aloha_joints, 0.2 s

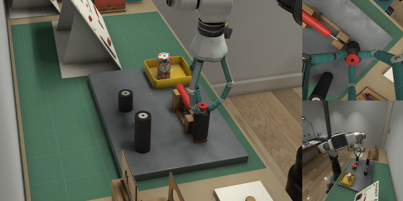R joints 123 27 -104 112 -69 80 163, 402 3 130, 1 0 -100, -13 99 0, 25, tips 0 -18 199, 15 10 199, -17 8 199. Torso joints 270. Camera 825 937 831, -25 -79 -56, -96 28 2
[2.150, 0.463, -1.823, 1.957, -1.198, 1.399, 2.851, 0.14, 0.000, -0.018, 0.199, 0.015, 0.010, 0.199, -0.017, 0.008, 0.199, 0.270]

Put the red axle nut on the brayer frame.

[2.088, 0.476, -1.752, 1.955, -1.237, 1.452, 2.304, 0.16, 0.000, -0.020, 0.199, 0.017, 0.010, 0.199, -0.019, 0.009, 0.199, 0.270]
